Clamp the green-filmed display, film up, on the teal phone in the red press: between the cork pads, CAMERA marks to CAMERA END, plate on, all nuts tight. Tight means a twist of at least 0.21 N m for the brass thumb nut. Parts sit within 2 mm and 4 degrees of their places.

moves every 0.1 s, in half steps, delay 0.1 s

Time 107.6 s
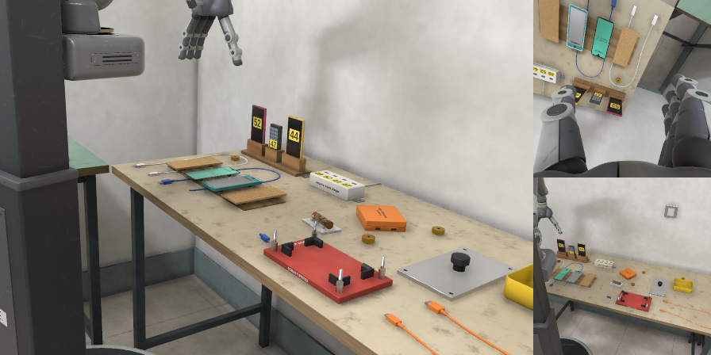C517 R464532646500600500421500562152t500408676i530590678m500590678r470590678e436402573

hold
Ri500503499r500503499
Ri500513494r500513494
Ri500520490r500520490
Ri500528482r500528482
Ri500522485r500522485
Ri500515489r500515489
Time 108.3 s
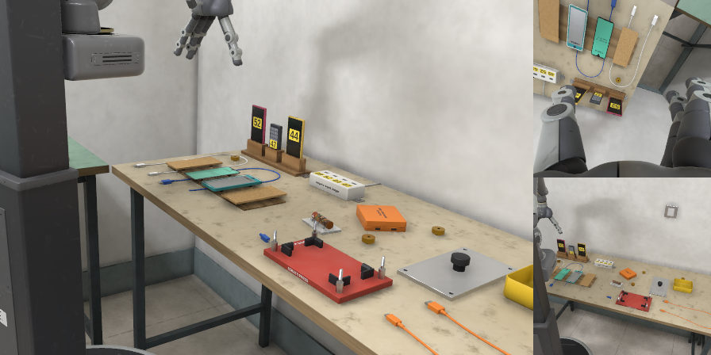C517 R464532646500600500421500562152t500407676i530613666m500590678r470613666e436402573

Ri500508494r500508494
hold
hold
R505508488500508500500
R515520471500522500500
R526534451500536500500
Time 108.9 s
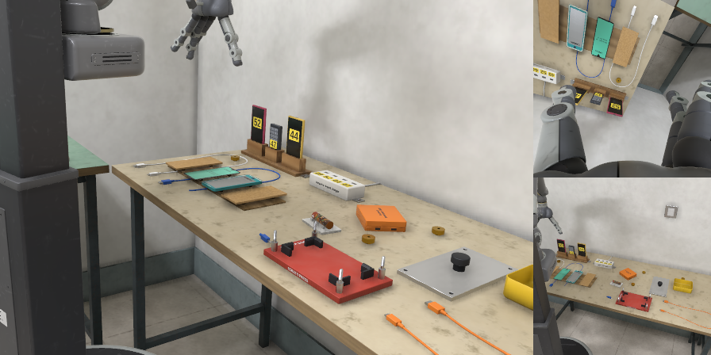C517 R465532645500600500423500563152t500407676i530623658m500590678r470623658e436402573

R534544435500548500500
R539554421500558500500
R543560414502564499500
R544562411502566499500
R544562409500566500500
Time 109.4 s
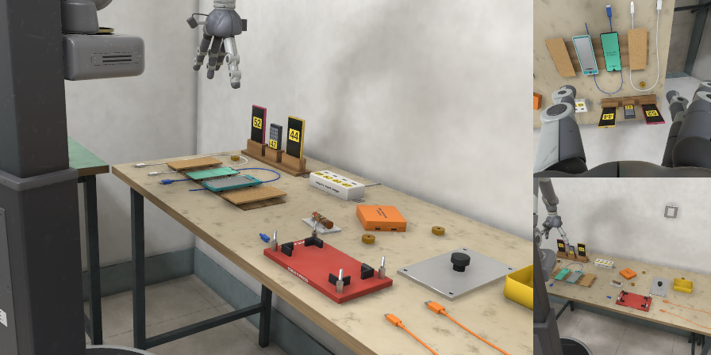C517 R474546627500600501462499592152t500407676i530623658m500590678r470623658e439402571

R544562409500566500500
R544562411500566500500
R544562411500566500500
R544562411499566498500
R544564411499566498500
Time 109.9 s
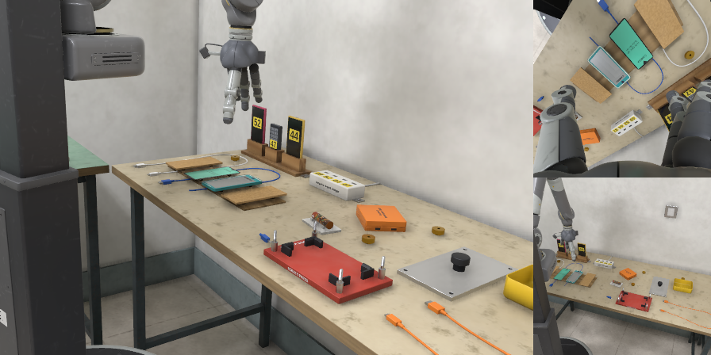C517 R486563601499600501526499597152t500407676i530623658m500590678r470623658e450407571

R542566412499564498500
R540566419499558498500
R536564432499550498500
R524556450500538500500
R514544469500522500500
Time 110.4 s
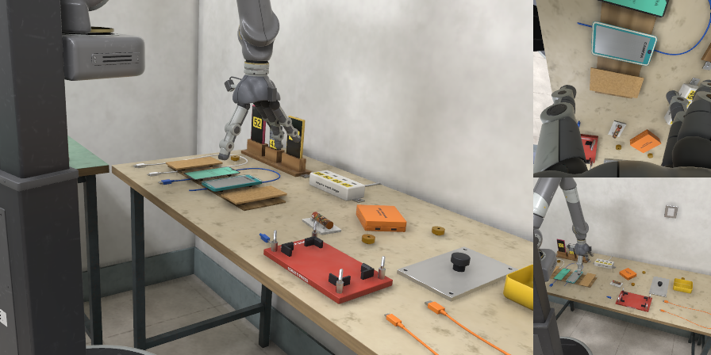C517 R497582579501600501575499566152t500407676i530623658m500590678r470623658e468418568

R506528484499510498500
R503512495
hold
R501498502
R501498502500500500500
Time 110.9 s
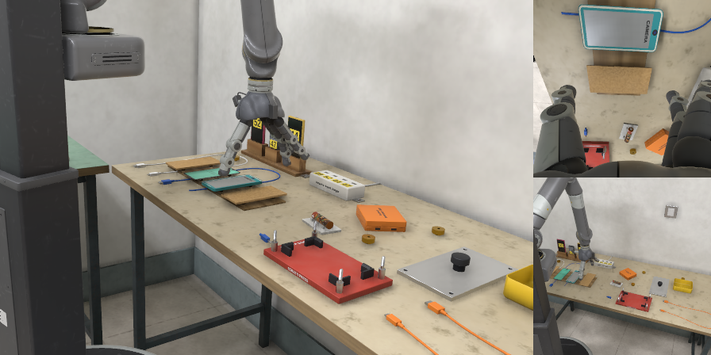C517 R500588574501600501582499557152t500407676i530623658m500590678r470623658e474424567

hold
R500504500
R497524497
R496544493
R498554492500498500500
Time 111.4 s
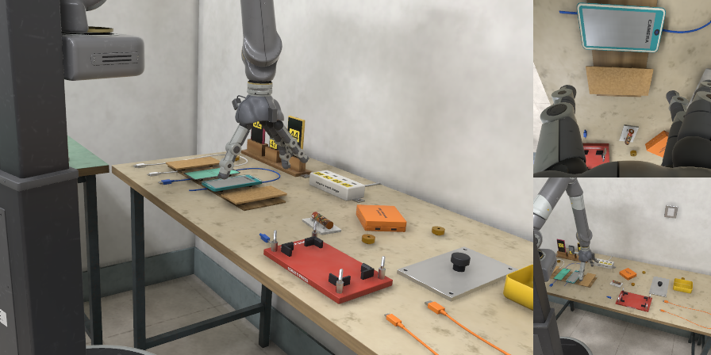C517 R499592574501600501582499557152t500407676i530623658m500590678r470623658e476425567

R498556494
R497546497
R499534498
R500522500
R498514501
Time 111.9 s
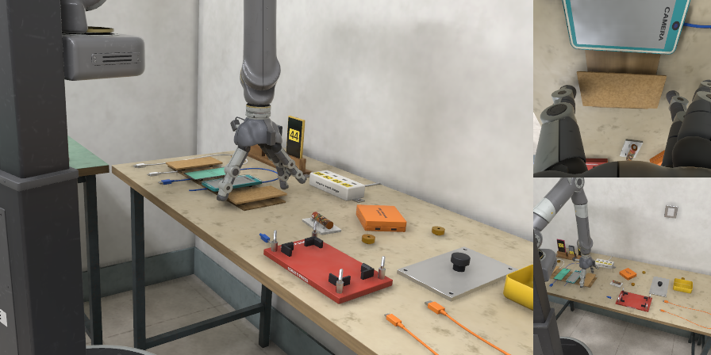C517 R499604573501600501582499558152t500407676i530623658m500590678r470623658e485437568

R500508500
R500502500
hold
hold
Rt500505500m500495500
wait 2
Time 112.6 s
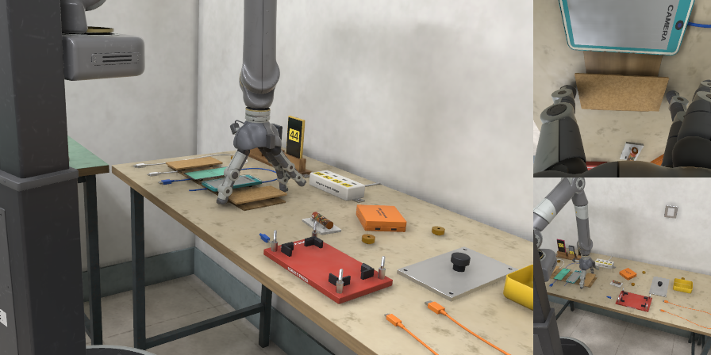C517 R499606573501600501582499558152t500408676i530623658m500589678r470623658e486439568

Rt500504500m500496500
Rt500504500m500496500
Rt500503500m500499500
Rt500501501i500501499m500496502r500501499
Rt500504502i500498502m500490503r500498502
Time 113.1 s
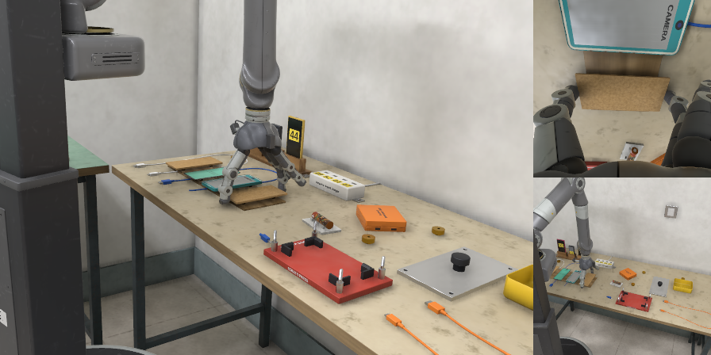C517 R499606573501600501582499558147t500414676i530623658m500585678r470623658e486439568

R500498500t500507503i500493506m500485504r500493506
R500492500i500490508m500487503r500490508
R500484500t500509503i500490508r500490508
R500478500t500509502i500492506r500492506
R499470498i500495504r500495504
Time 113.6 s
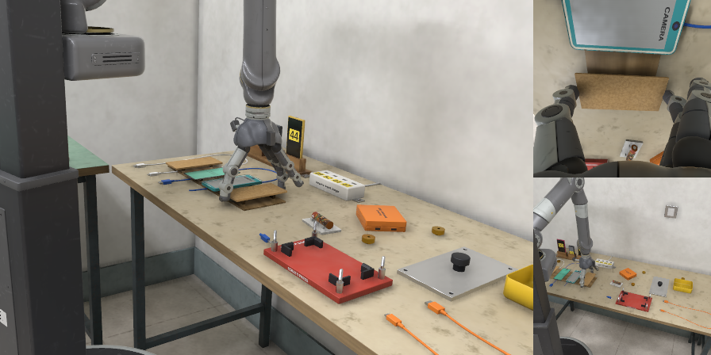C517 R499603573501600501582499558145t500414677i530613667m500582679r470613667e485437568

R499452498
R503436489500506500500
R514432461500520500500
R527438431500534500500i500500499r500500499
R536456410501544502500
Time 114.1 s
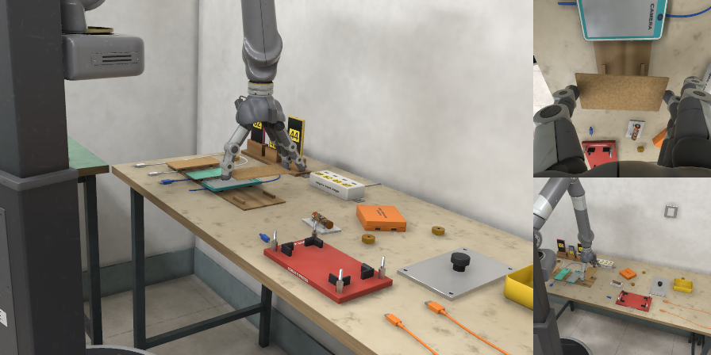C517 R501588567502600501587498549145t500414676i530607671m500583679r470607671e476425564

R539472398501550502500
R542484393500554500500
R542492393500554500500
R539498392498554501500
R542500393498554501500
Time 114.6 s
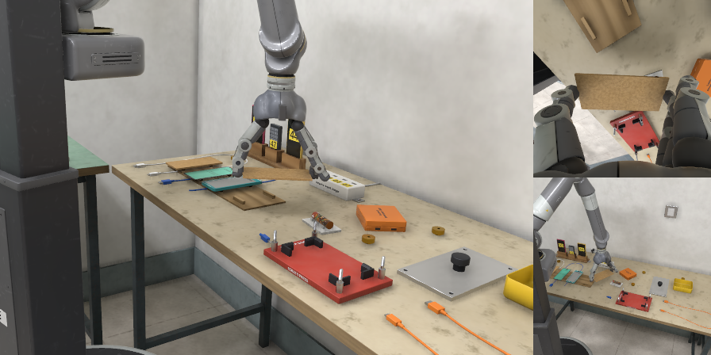C517 R512582538501600501600499501145t500414676i530602674m500583679r470602674e475421547

R542500393500552500500
R539500392500552500500
R541502392499554498500
R542504393498554499500
R540508394498552501500
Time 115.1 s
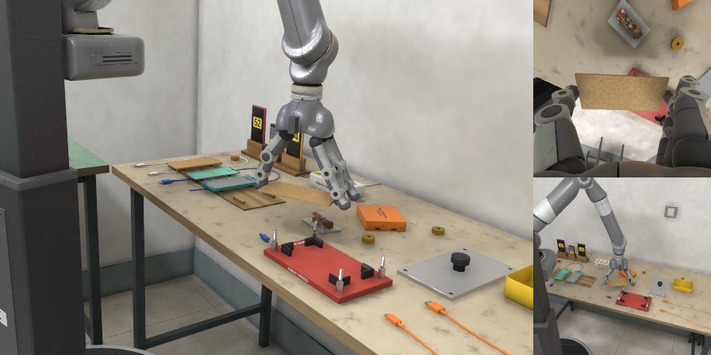C517 R523583508501600500587499451145t500414676i530602674m500583679r470602674e480427535

R539516398499550498500
R536524410499544498500
R527530424499536498500
R518536452498524499500
R508534477498512499500
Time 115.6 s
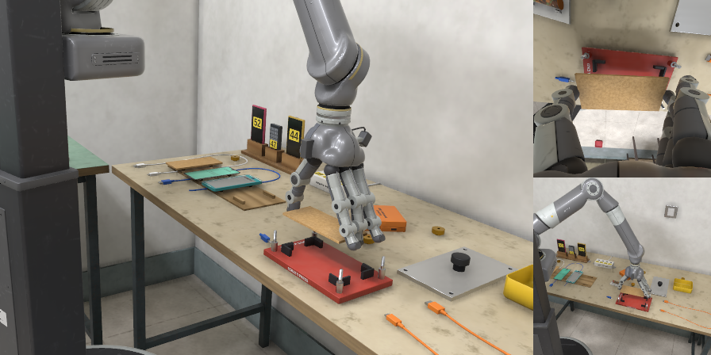C517 R532589483500600500559500420145t500414676i530602674m500583679r470602674e488439525

R502520493
hold
hold
hold
R501500502
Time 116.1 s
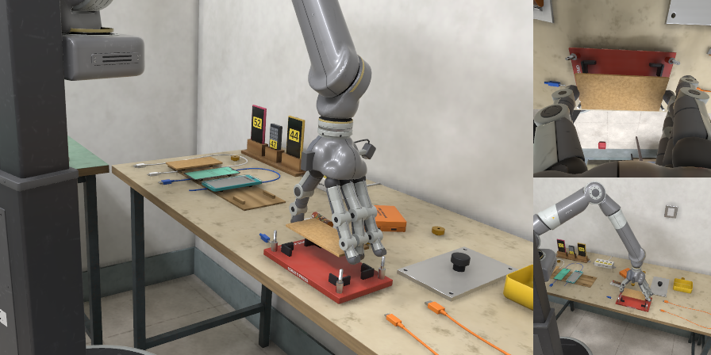C517 R533593481501600499557499418145t500414676i530602674m500583679r470602674e490444524

hold
R502512501
R505530503
R507540502
R504534501500498500500
R500524500
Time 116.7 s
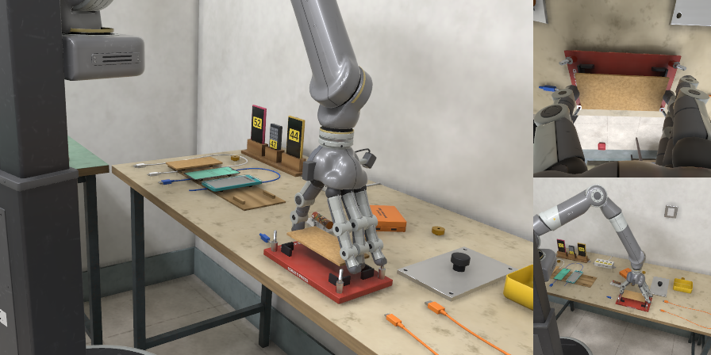C517 R534598482500600499557499418145t500414676i530602674m500583679r470602674e492448523

R500516500
R500512500
R500510500
R500508500
hold
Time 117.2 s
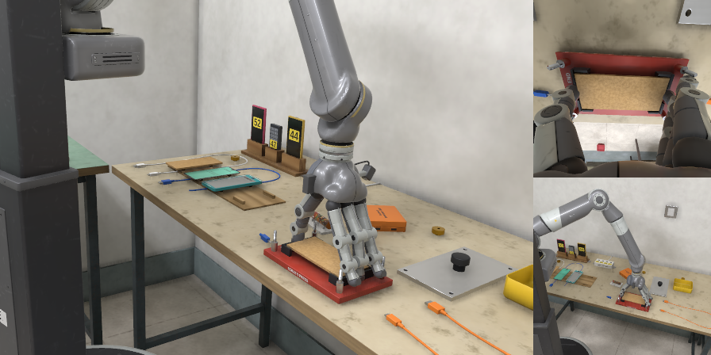C517 R534603482500600499558499418145t500414676i530602674m500583679r470602674e494452522

hold
Ri500506497m500489503r500506497
Rt500504501i500503498m500495501r500503498
Rt500499500i500499500m500501500r500499500
Rt500498500i500496502m500501500r500496502
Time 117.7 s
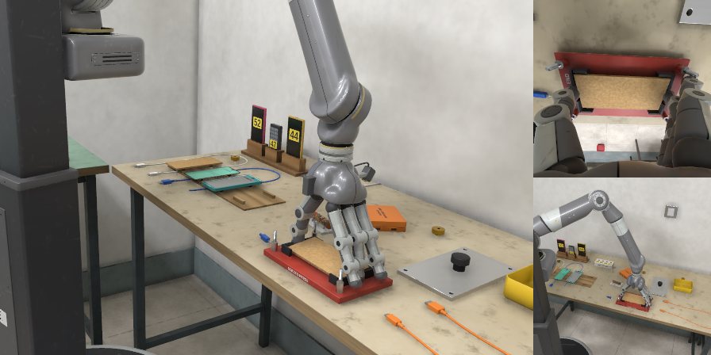C517 R534604482501600499558499418145t500414676i530605672m500583679r470605672e494453521

Rt500497500i500495503m500502500r500495503
Rt500496501i500497502m500503501r500497502
Ri500500501m500504500r500500501
Rt500497500i500514491m500503500r500514491
Ri500517488m500502500r500517488
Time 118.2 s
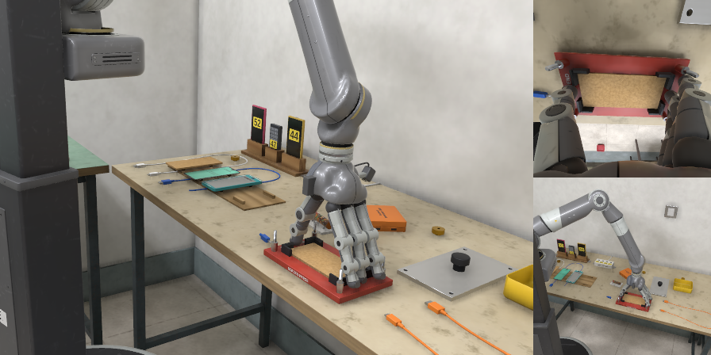C517 R534604482501600499558499418152t500409676i530600675m500588679r470600675e494453521

Ri500513491r500513491
R500498500i500514489m500501500r500514489
R500484500i500512490r500512490
R498462501
R497442505500502500500
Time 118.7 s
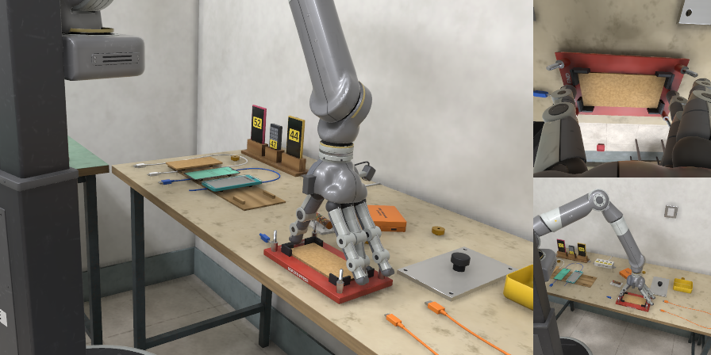C517 R534602482500600499558499418152t500408676i530619662m500590678r470619662e494452522

R496428509500504500500i500505496r500505496
R486432531500512500500
R471446562501526502500t500499500
R463464585501534502500
R460480591501536502500
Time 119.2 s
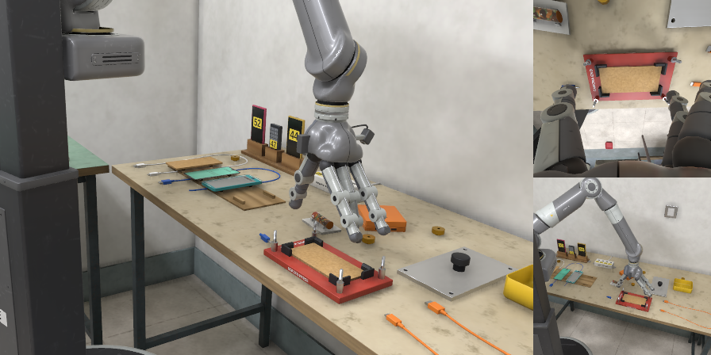C517 R530586489501600499548499412152t500408676i530624657m500590678r470624657e487437531

R459490592501536502500
R458494590501536502500
R459498592501536502500
R459500592500536500500
R458500590500536500500
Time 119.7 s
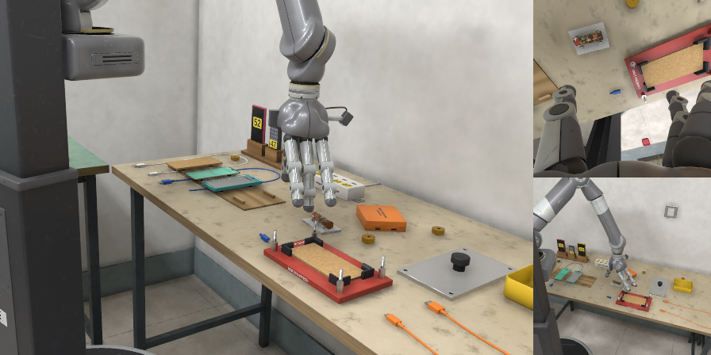C517 R519582515500600499515499401152t500407676i530625657m500590678r470625657e482428550

R458500590501536502500
R459500592501534502500
R459500592500534500500
R458500590500536500500
R458500590500536500500
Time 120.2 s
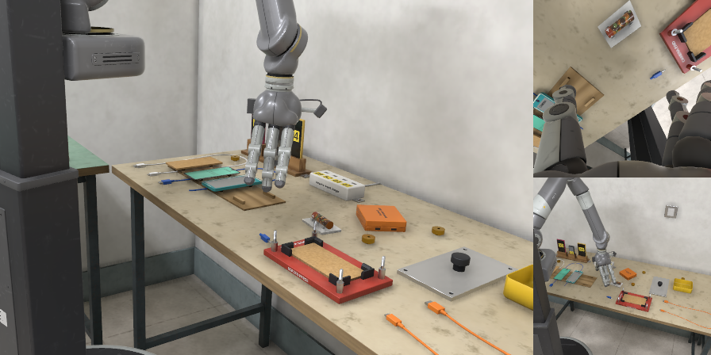C517 R508582540500600498480498402152t500407676i530625657m500590678r470625657e474424569

R459500592500536500500
R458500590502536501500
R458502590502536501500
R458504590500536500500
R460510591500534500500
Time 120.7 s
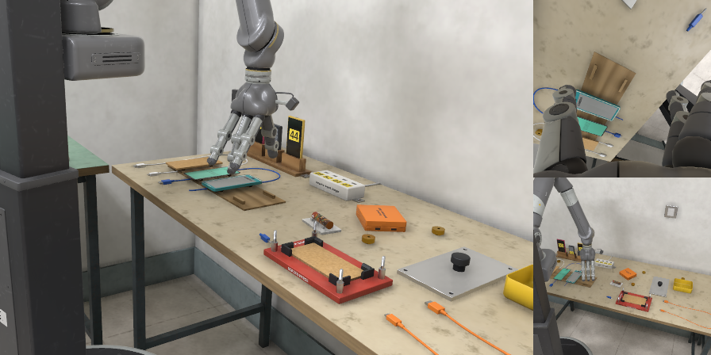C517 R496582566499600499446499416152t500407676i530625657m500590678r470625657e462423588

R459516592500534500500
R461524585500534500500
R465536576500532500500
R474542557502522499500
R487544530502512499500
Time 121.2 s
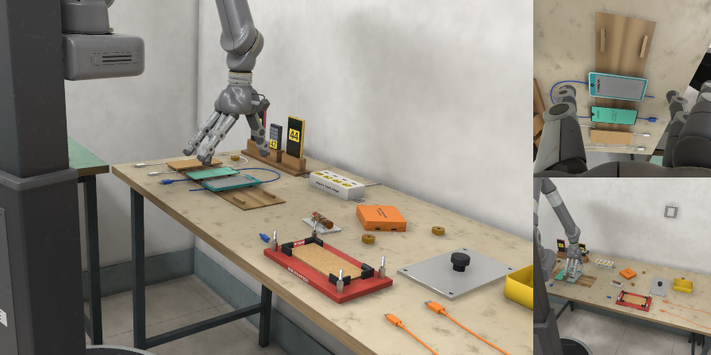C517 R485588590499600498422498438152t500407676i530625657m500590678r470625657e448429607

R496530509
R501512504
hold
hold
hold
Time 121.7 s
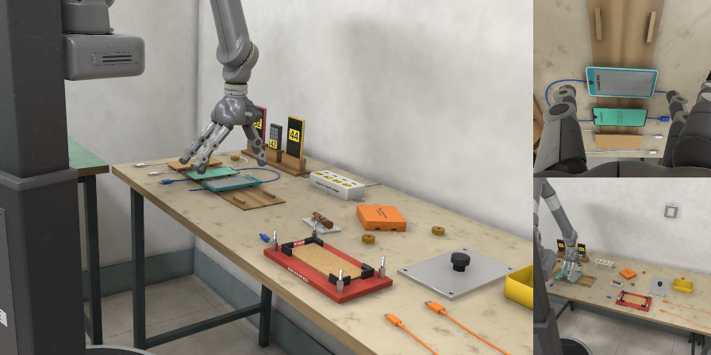C517 R484595594499600499418499442152t500407676i530625657m500590678r470625657e450434611

R499500498
R499504498
R499522498
R501540498
R501544498
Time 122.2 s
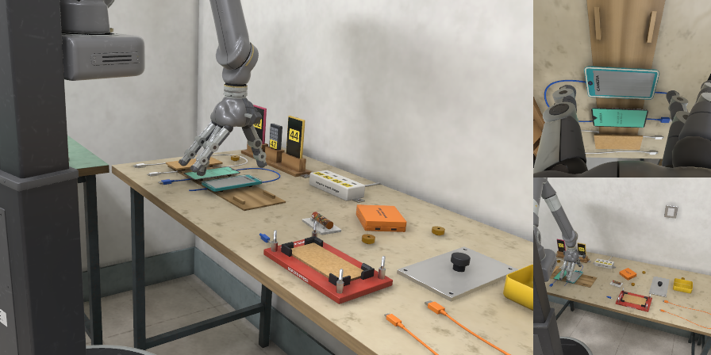C517 R483597594499600499419499442152t500407676i530625657m500590678r470625657e452436611

R500534500
R500524500
R499516498
hold
R500502500
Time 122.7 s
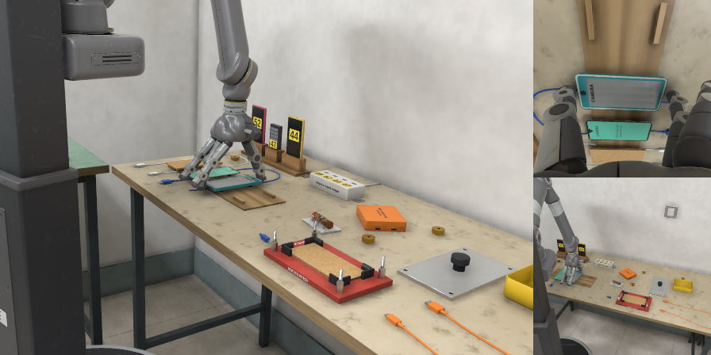C517 R484606593499600499419499442152t500407676i530625657m500590678r470625657e457443612

R500500500
hold
Rt500505500m500495500
hold
hold
Rt500503499m500497499
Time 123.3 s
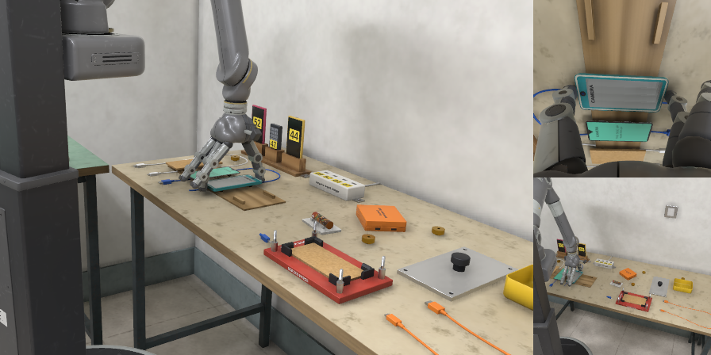C517 R484606593499600499419499442151t500411677i530625657m500585679r470625657e457444612

Rt500504499m500496499
Rm500496500
Rt500502501i500499501m500495502r500498501
Rt500506503i500495504m500487504r500495504
Rt500511505i500493506m500479506r500493506
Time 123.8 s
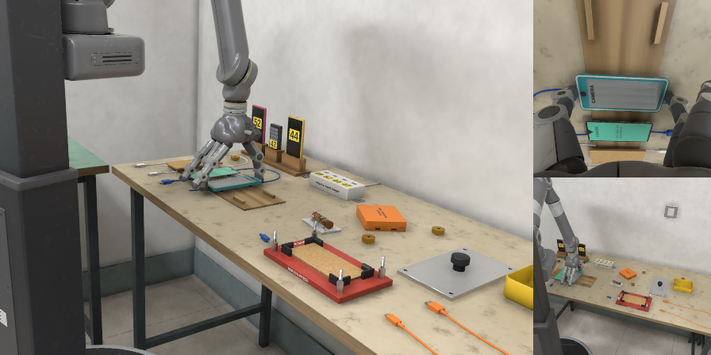C517 R484606593499600499419499442147t500413676i530625657m500584678r470624658e457444612

Rt500512504i500493506m500481504r500492506
R500498500t500514504i500492506m500481504r500492506
R500492500i500492506m500481503r500492506
R500484500t500514503i500492506r500492505
R500474500i500492505r500492505
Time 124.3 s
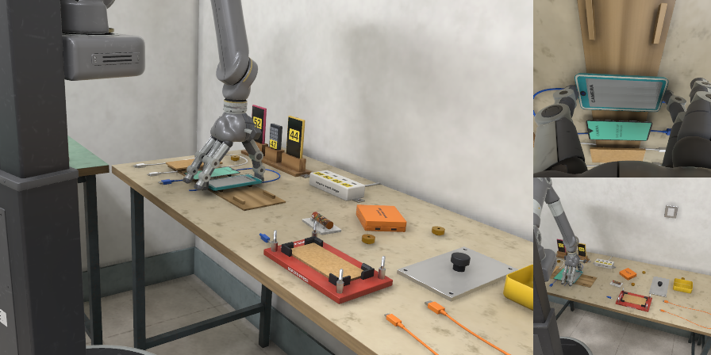C517 R484605593499600499419499442144t500414677i530613666m500582679r470613666e457443612

R499466498i500492505r500492505
R501446496i500493505m500479504r500492505
R507432488500494500500i500492504r500492505
R518430460500484500500i500495503r500491504
R529440432501474502500i500500499
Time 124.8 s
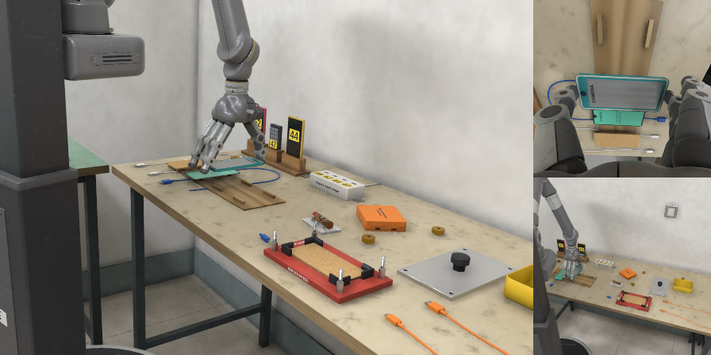C517 R485591591500600500421499439144t500415676i530602674m500582679r470601674e451432608

R539458415501466502500i500498501r500495502
R542476410498464501500
R541488408498464501500
R542492410500464500500
R541496408500464500500
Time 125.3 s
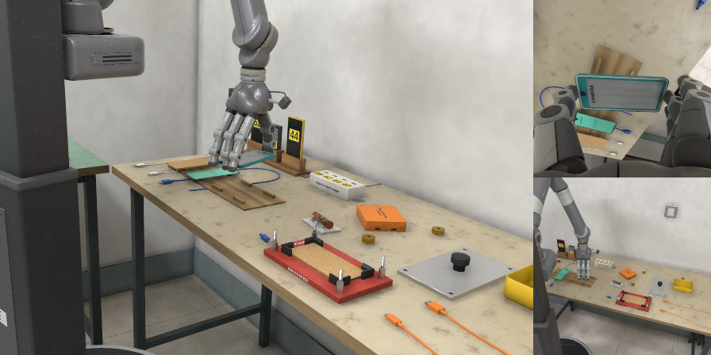C517 R495582567499600499445499417144t500414676i530599675m500582679r470595676e459424592

R541498408500464500500
R540500410500464500500
R540500409498464499500
R541500408498464499500
R542498410500464500500
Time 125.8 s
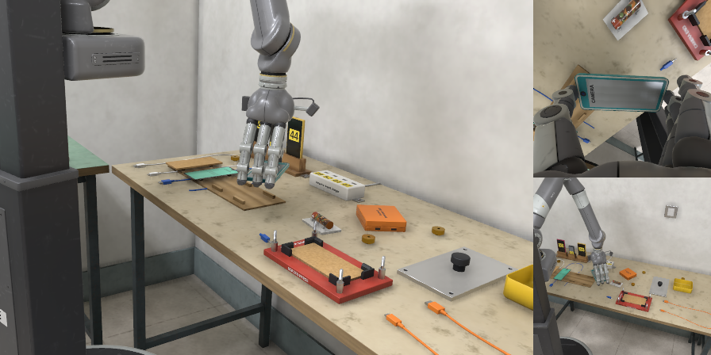C517 R507582542500600499478499403144t500414676i530598675m500582679r470594676e472424573

R542498410500464500500
R540498409500464500500
R540500409500464500500
R540500410499464498500
R542500410499464498500
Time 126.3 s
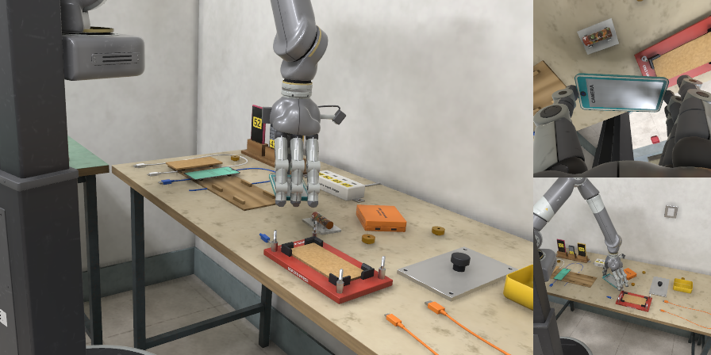C517 R518582516500600499513499401144t500414676i530598675m500582679r470594676e481428554

R542502410500466500500
R541506408500466500500
R540512410499464498500
R537522415499466498500
R532530427499472498500
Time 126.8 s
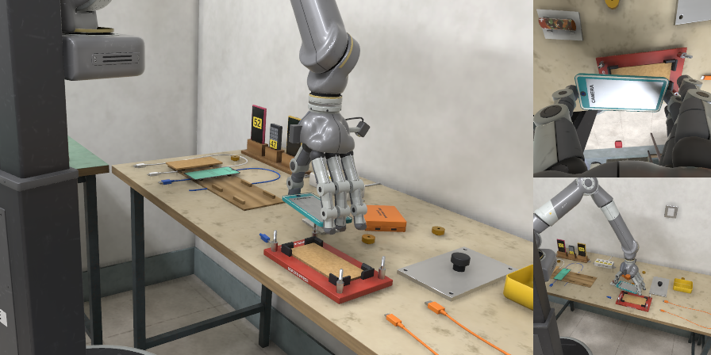C517 R529585491500600499547500412144t500414676i530598675m500582679r470594676e487435535

R522536453499482498500
R510534477498490499500
R502520493
R500504500499500498500
R500498500
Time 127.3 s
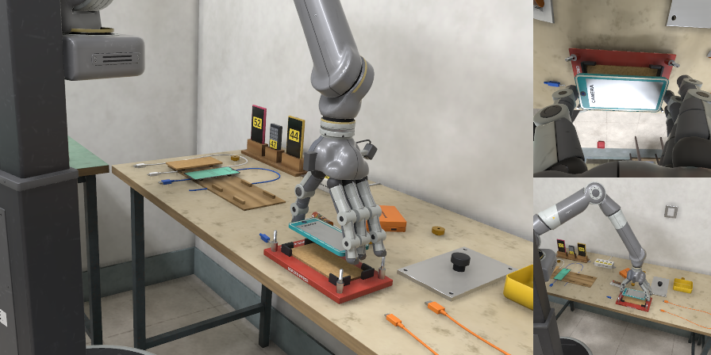C517 R533593482500600499558499418144t500414676i530598675m500582679r470594676e491445525

hold
R501504502
R501520502
R500534500
R502536499
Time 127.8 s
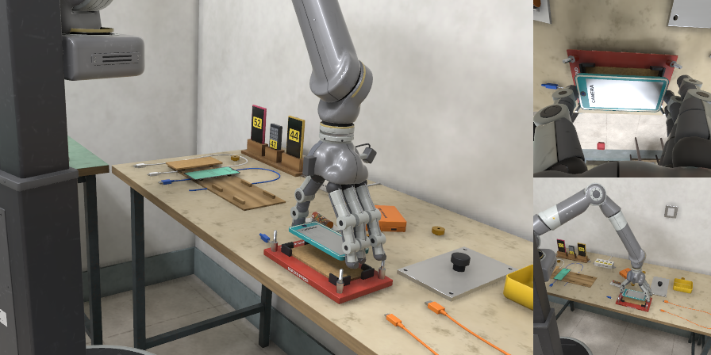C517 R533596482501600499558499418144t500414676i530598675m500582679r470594676e492446524

R500528500
R500518500
R500514500
R501512502
R501510502
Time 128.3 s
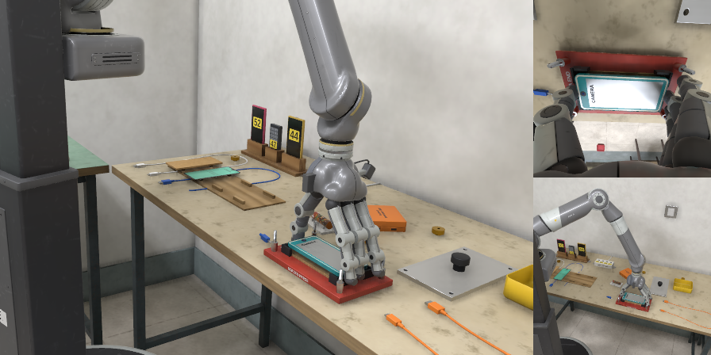C517 R534603481501600499558499418144t500414676i530598675m500582679r470594676e494452522

hold
hold
Ri500499500m500481504
Rt500506502m500491502
Rt500499500i500501500m500501500
Rt500498500i500501500m500502500
